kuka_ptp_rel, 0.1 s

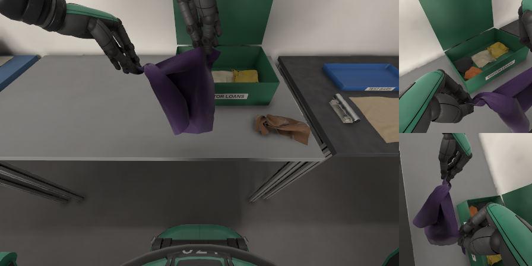R joints 133 31 -96 101 108 -76 26, 447 -11 335, -11 -20 -97, 71 66 -22, 0, tips 15 42 125, 24 52 126, 4 50 125, -13 47 122, -28 49 109. L joints 102 72 -74 123 91 -64 51, 468 152 283, -7 -38 -92, -98 18 0, 0, tips 16 -42 125, 21 -53 126, 4 -49 126, -13 -47 122, -28 -49 110. Torso joints 231. Base. Head 0 46. Camera 139 0 473, 59 0 -81, 0 -100 0

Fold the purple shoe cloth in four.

R: PTP_REL {A1 -0.29, A2 -0.46, A3 0.30, A4 -1.10, A5 0.47, A6 -0.54, A7 -1.99}
L: PTP_REL {A1 0.63, A2 0.55, A3 -1.23, A4 -0.09, A5 0.59, A6 1.77, A7 -0.26}
